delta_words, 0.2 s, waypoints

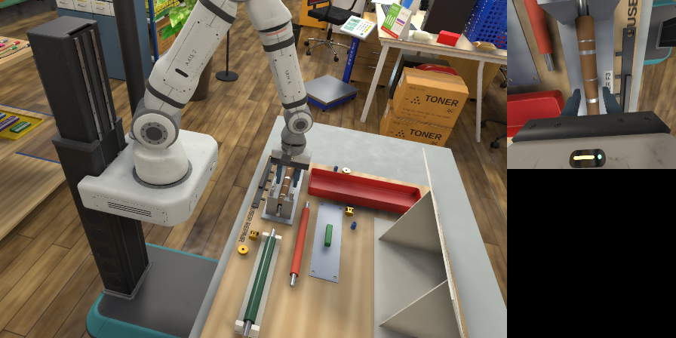R 154 681 792, 1 100 0, -97 1 24, 41. Base. Camera 733, 5 63 78, 100 -7 0

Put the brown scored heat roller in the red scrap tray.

R down 1 tipaway 0 close 40 B500500500
